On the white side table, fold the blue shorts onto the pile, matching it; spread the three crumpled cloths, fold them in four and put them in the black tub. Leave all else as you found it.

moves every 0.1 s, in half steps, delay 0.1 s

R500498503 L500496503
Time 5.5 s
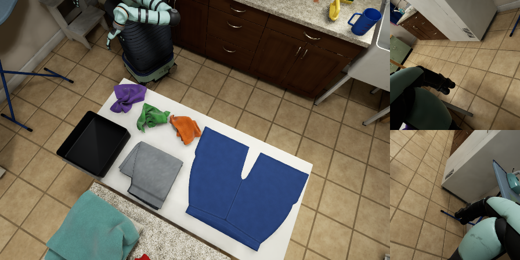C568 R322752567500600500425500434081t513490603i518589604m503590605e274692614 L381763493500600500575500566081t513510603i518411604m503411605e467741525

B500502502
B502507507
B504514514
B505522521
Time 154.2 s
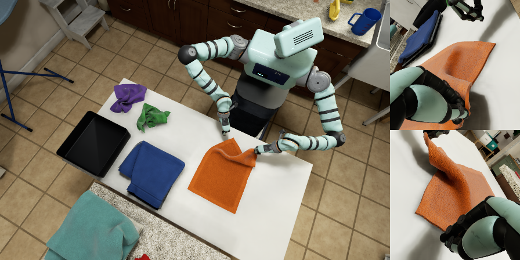C568 R545792365501600496519496402000t512540602i520541605m503539604e492708429 L591789337495600499599505514000t514462605i517451605m504466600e686766349

R492518516497484500500t498498500 L512528541501484502500
R493518515497484500500m499502502 L511528536500486503500
R495518514497486500500t498498500i501503501 L511526532500486503500
R498512511497490500500 L506520525500490500500
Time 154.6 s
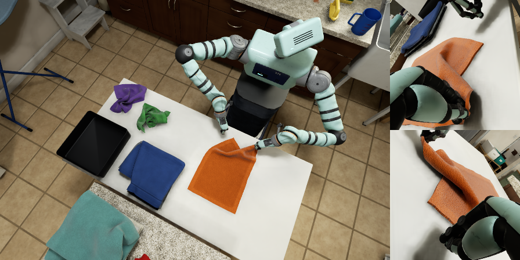C568 R544796368502600494531493405000t511540601i520539605m502539604e489712433 L593796345493600498596507526000t513462605i517451605m504466600e690771354

Ri502504501 L502510513500496500500
hold
Rt497498499
Rm500503501
L501496502
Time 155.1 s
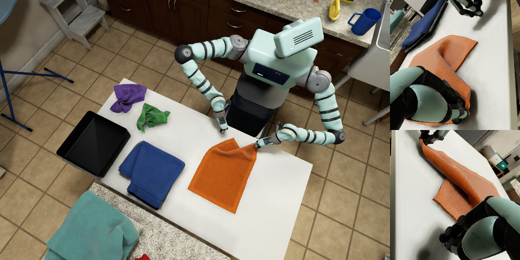C568 R544797369502600493532493406000t511539600i520539605m502539604e488713433 L593797346493600498596507528000t513462605i517451605m504466600e690772355

Rt497498500
L503496500
hold
Rt497498500
hold
Ri502505501
hold
R505494496503504500500
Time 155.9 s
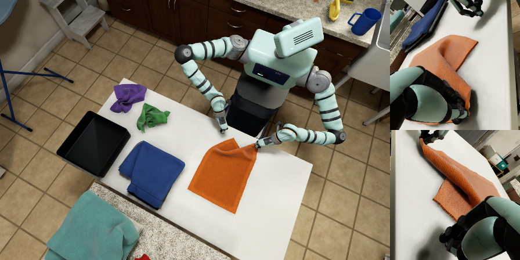C568 R544797369502600493532493406000t511539600i520540605m503540604e488713433 L593797346493600498596507528000t513462605i517451605m504466600e691772355

R509488491503510500500
R513482488503514500500
R517482485506516501500
R519486482507518503500e530476459
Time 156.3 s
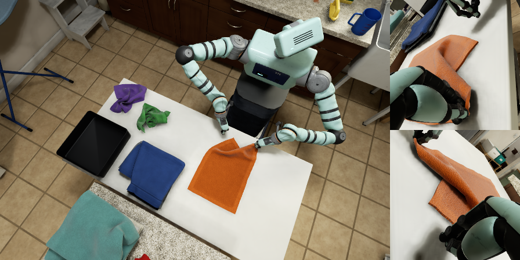C568 R546795367502600496525495403000t511539600i521540605m503540604e491711429 L593797346493600498596507528000t513462605i517451605m504466600e691772355

R522488479507518503500
R524492475504520502500
R526496471501520502500
R529502469500520500500
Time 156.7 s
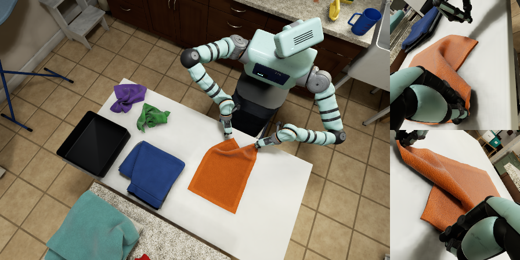C568 R550793361500600500511500401000t511539600i521541605m503540604e499708420 L594797346493600498596507528000t513462605i517451605m504466600e691772355

R530504466499520498500
R524506472500518500500
R517506483498516501500
R507508493497512500500
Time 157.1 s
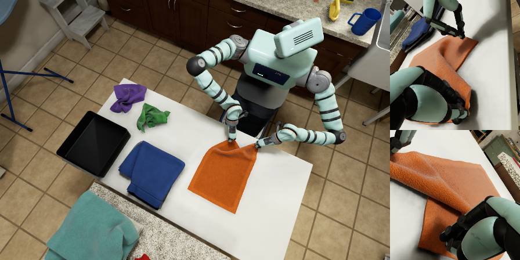C568 R556795354500600500496500400000t511539600i521541605m503540604e505710411 L594797346493600498596507528000t513462605i517451605m504466600e691772355

R502510499499506498500
R501512502500504500500i501503501
R501512502
R501512502500502500500
